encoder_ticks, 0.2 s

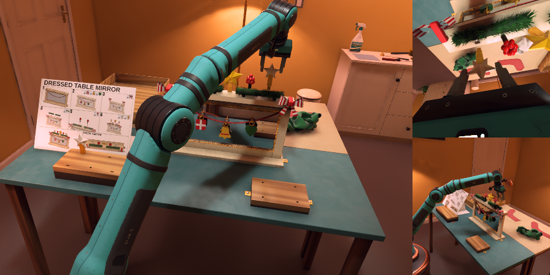R joints 30 27 44 12 87 -31, 861 -417 397, 41 0 -91, -3 100 -2, 61. Base. Camera -316 -377 739, 85 14 -50, 19 -98 5
2394,2358,2548,2181,3043,1696,61,0,0,2048

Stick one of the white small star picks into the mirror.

2398,2367,2549,2184,3056,1690,52,0,0,2048
